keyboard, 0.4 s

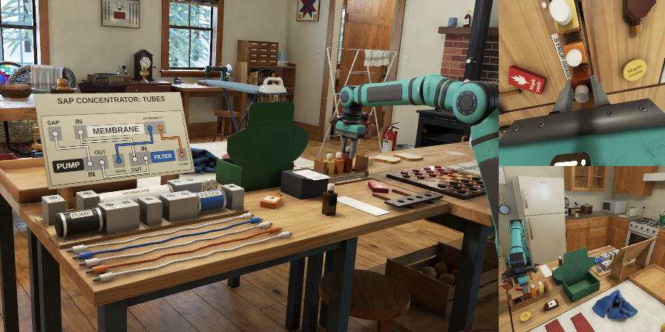R 401 397 1902, 0 100 0, -60 0 80, 31. Base. Camera 495, 1 24 97, 100 -5 0

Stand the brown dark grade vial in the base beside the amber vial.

> f14 x31
